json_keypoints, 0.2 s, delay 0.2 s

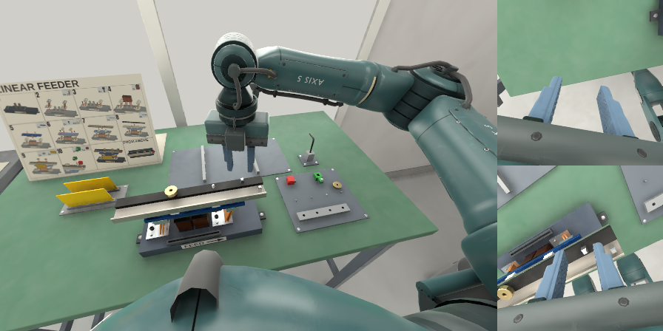R 404 -55 193, -1 -1 -100, -29 -96 1, 34. L 329 414 233, 1 0 -100, -43 -90 -1, 45. Base. Head -11 45. Camera 109 -16 489, 69 -14 -71, -19 -98 0
{"right": {"points": [404.7, -53.8, 313.2, 411.6, -29.0, 193.0, 396.3, -80.2, 193.5]}, "left": {"points": [327.5, 413.3, 352.8, 314.7, 384.1, 232.6, 343.0, 443.1, 233.0]}, "base": [0.0, 0.0, 0.000], "head": [-0.194, 0.786]}

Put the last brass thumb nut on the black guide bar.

{"right": {"points": [416.3, -160.2, 287.6, 417.4, -133.9, 167.6, 412.4, -187.1, 167.7]}, "left": {"points": [327.7, 412.9, 353.0, 314.9, 383.9, 232.7, 343.2, 442.8, 233.2]}, "base": [0.1, 0.0, 0.000]}
